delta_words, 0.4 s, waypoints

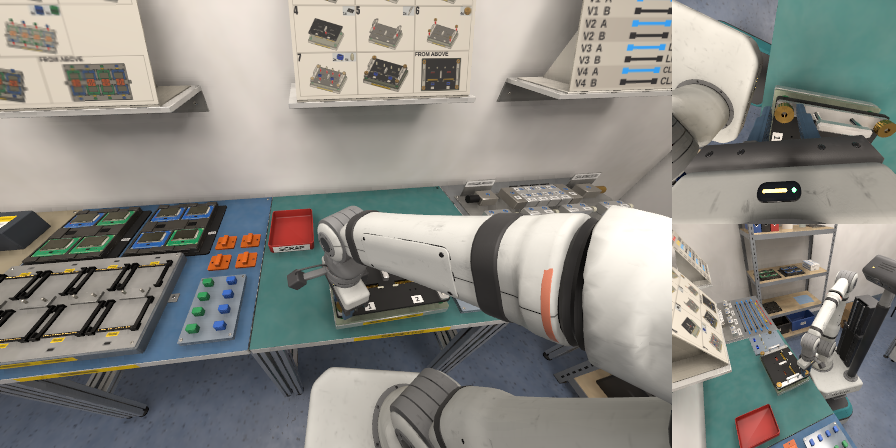R 15 466 238, 0 100 0, -42 0 91, 35. Base. Camera 549, 0 68 73, 100 0 0

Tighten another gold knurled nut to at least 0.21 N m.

R left 1 near 1 ccw 46 close 35 B501500500
